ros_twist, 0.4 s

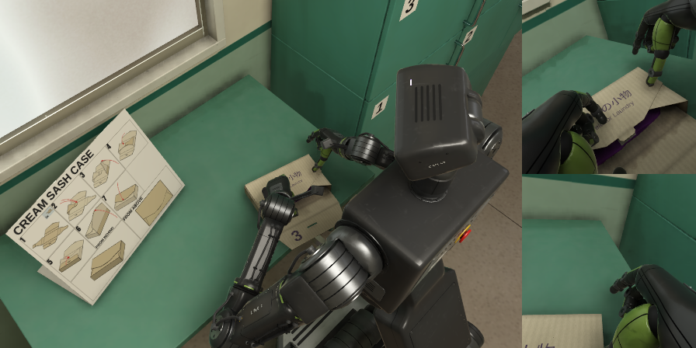R 404 -165 860, 34 32 -88, 80 -59 9, 59, tips 16 -4 124, 15 96 126, 6 44 75, -10 40 66, -21 39 59. L 336 -4 862, -11 -32 -94, -89 45 -5, 39, tips 15 -10 115, 15 -84 116, 6 -44 74, -9 -40 66, -21 -39 59. Base. Camera -113 535 2028, 41 -38 -83, -69 -72 0

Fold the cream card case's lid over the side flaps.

right_twist: {linear: {x: -0.001, y: 0.000, z: 0.001}, angular: {x: 0.00, y: 0.00, z: 0.00}}
right_gripper: {position: 0.058}
right_thumb: {thumb_x: 0.000, thumb_y: 0.000, thumb_z: 0.000}
right_index: {index_x: 0.000, index_y: 0.000, index_z: 0.000}
right_middle: {middle_x: 0.000, middle_y: 0.000, middle_z: 0.000}
right_ring: {ring_x: 0.000, ring_y: 0.000, ring_z: 0.000}
right_little: {little_x: 0.000, little_y: 0.000, little_z: 0.000}
left_twist: {linear: {x: 0.045, y: -0.063, z: 0.013}, angular: {x: -0.20, y: -0.48, z: 0.30}}
left_gripper: {position: 0.039}
left_thumb: {thumb_x: 0.000, thumb_y: 0.000, thumb_z: 0.000}
left_index: {index_x: 0.000, index_y: 0.000, index_z: 0.000}
left_middle: {middle_x: 0.000, middle_y: 0.000, middle_z: 0.000}
left_ring: {ring_x: 0.000, ring_y: 0.000, ring_z: 0.000}
left_little: {little_x: 0.000, little_y: 0.000, little_z: 0.000}
cmd_vel: {linear: {x: 0.000, y: 0.000}, angular: {z: 0.000}}
